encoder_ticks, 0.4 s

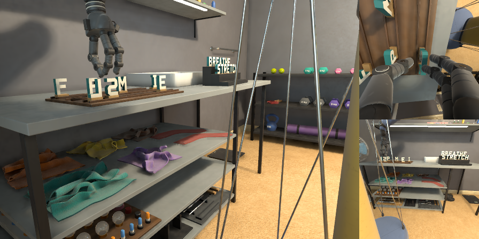R joints 82 -1 -112 90 -69 -1 -3, 595 197 908, -12 -1 -99, -99 -7 12, 29, tips 0 -25 179, 15 34 178, -15 17 177. Torso joints 911. Base. Camera -118 645 906, 64 -74 -21, -76 -65 -2
2982,2042,778,3075,1262,2034,2009,29,0,-25,179,15,34,178,-15,17,177,911,0,0,2048

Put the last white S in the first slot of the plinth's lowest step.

2982,2042,778,3075,1262,2034,2009,21,0,-12,177,15,34,178,-15,27,178,911,0,0,2048
